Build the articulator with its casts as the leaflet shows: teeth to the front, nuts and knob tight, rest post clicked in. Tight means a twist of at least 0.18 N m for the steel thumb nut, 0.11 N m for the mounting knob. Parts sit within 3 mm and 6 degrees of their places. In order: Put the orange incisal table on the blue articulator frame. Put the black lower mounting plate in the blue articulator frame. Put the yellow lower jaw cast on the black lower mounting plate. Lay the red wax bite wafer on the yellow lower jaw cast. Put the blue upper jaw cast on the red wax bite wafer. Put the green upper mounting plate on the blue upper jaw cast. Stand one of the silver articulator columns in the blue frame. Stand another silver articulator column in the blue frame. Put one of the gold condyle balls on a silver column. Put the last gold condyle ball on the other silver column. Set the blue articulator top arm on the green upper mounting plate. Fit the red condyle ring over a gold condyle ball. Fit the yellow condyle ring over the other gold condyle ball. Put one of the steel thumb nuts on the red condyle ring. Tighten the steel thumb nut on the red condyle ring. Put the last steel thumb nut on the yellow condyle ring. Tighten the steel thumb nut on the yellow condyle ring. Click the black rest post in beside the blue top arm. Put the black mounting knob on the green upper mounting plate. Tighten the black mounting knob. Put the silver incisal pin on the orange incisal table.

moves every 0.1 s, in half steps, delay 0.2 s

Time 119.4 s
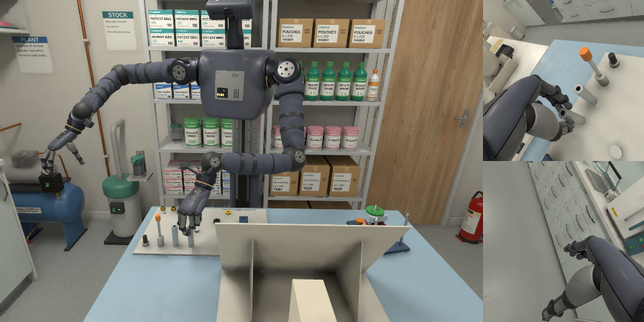C522 R327607504500600500430500428096t515488623i521606624m504606625r487607622l472604602e356530597 L456634442500600500551500586014t515469625i524441626m506438625r490460566l479461560e544594493

Lt501492497i499504498m500502498r500500499l500500499
Lt501487495i498506497m500504497r500500497l501500497
Lt502484495i498508497m500506497
L500494500r500500497l501499497
L500490500t502486496m500507498r500500497
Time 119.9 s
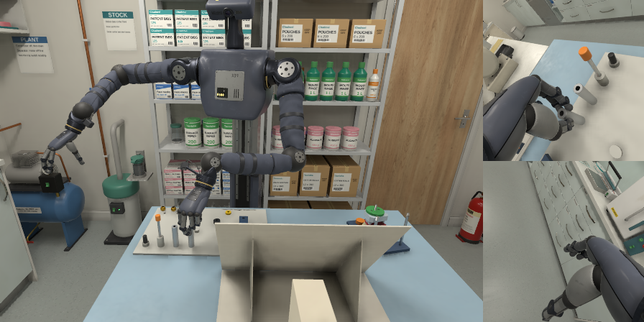C522 R327607504500600500430500428096t515488623i521606624m504606625r487607622l472604602e356530597 L456634442500600500551501586010t515467624i524443626m506440625r491460565l479461558e544594493

L500482500l500500498
L503476501r499500497l500500498
L502464499
L500458500r500499497l500499498
L500464500
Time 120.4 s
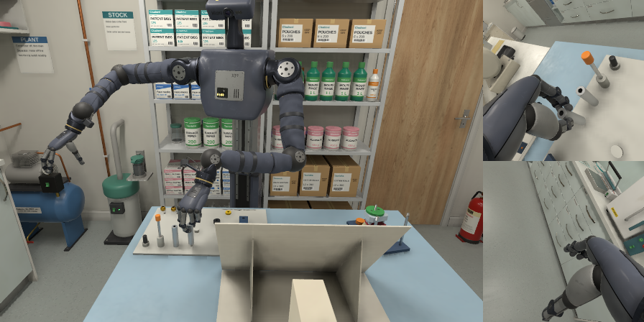C522 R327607504500600500430500428096t515488623i521606624m504606625r487607622l472604602e356530597 L456631442499600500551501586010t515466624i524443626m506440625r490460560l479460554e544593493

L500478500
L500490500r500499499l500499498
hold
hold
Lr499499499
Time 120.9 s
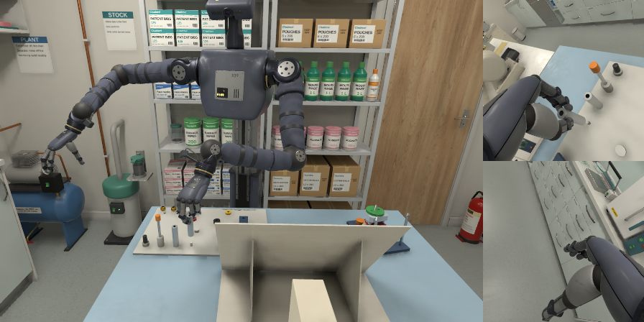C522 R327607504500600500430500428096t515488623i521606624m504606625r487607622l472604602e356530597 L456624442499600500551501586010t515466624i524443626m506440625r490459557l479459552e544592491

L503498501
L508486498500498500500
L517474494500496500500
L538464486500492500500
L560460480500488500500
L580460474500484500500
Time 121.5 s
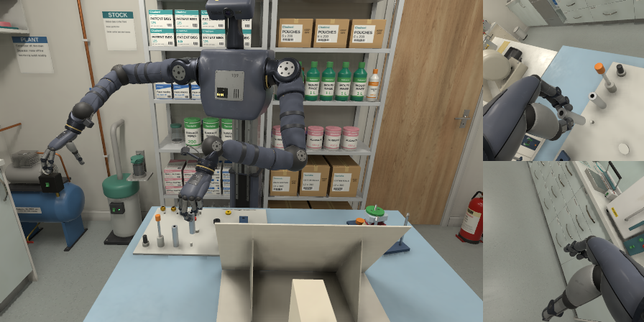C522 R327607504500600500430500428096t515488623i521606624m504606625r487607622l472604602e356530597 L458621442499600500550501587010t515466624i524443626m506440625r490458556l478458551e544592490

L594462473500480500500e560486494
L600464472501478497500
L603466473501478497500
L602470475500478500500
L604474479500478500500
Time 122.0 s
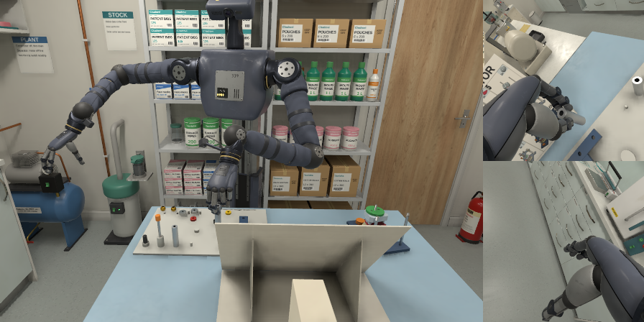C522 R327607504500600500430500428096t515488623i521606624m504606625r487607622l472604602e356530597 L479611435500600499535501594010t515466624i524443626m506440625r490458556l478458551e558589489

L605476481499476498500
L606476482499476498500
L607478487500478500500
L608478488500478500500e569470521
L607480491501476497500e568466524
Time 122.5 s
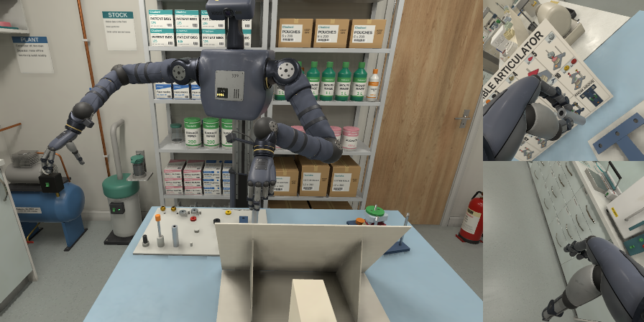C522 R327607504500600500430500428096t515488623i521606624m504606625r487607622l472604602e356530597 L510603429500600499513501599010t515466624i524443626m506440625r490458556l478458551e575584493

L608480493501476497500
L607484496499476498500
L608484500499476498500
L607484503500476500500
L608484505500476500500
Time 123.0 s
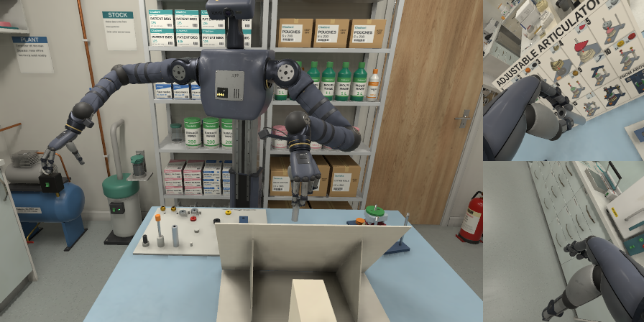C522 R327607504500600500430500428096t515488623i521606624m504606625r487607622l472604602e356530597 L538598426501600498491502600010t515466624i524443626m506440625r490458556l478458551e593576500

L609486506501476497500
L609488511501476497500
L607490514499476498500
L608490516499476498500
L607492519501476497500
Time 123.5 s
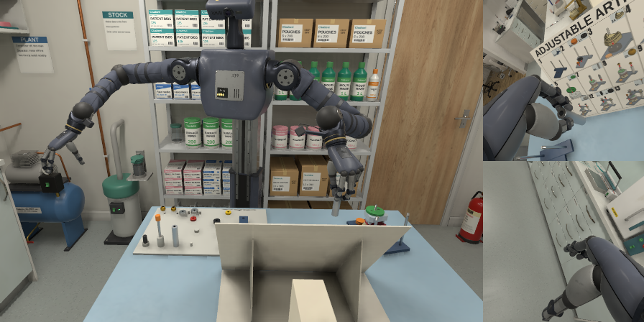C522 R327607504500600500430500428096t515488623i521606624m504606625r487607622l472604602e356530597 L564595428502600499472502596010t515466624i524443626m506440625r490458556l478458551e607567513

L607494522502476499500
L606496524502476499500
L607498526501476497500t503486496m499507497r500499499
L606500529501476497500
L604504533501478497500
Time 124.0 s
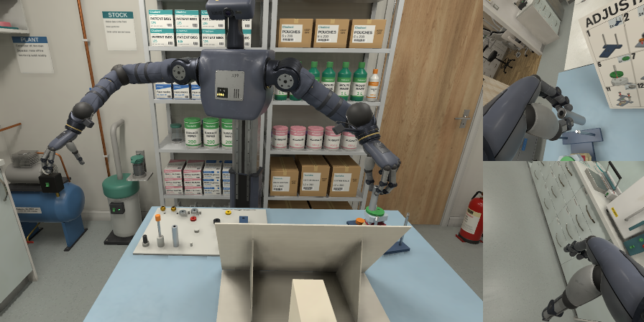C522 R327607504500600500430500428096t515488623i521606624m504606625r487607622l472604602e356530597 L596592433502600499450502586010t515466624i524443626m506440625r490458556l478458551e610567527

L598510534499478498500e498506539
L591514534499480498500
L575520527502484499500
L555526521502488499500
L531528512499492498500
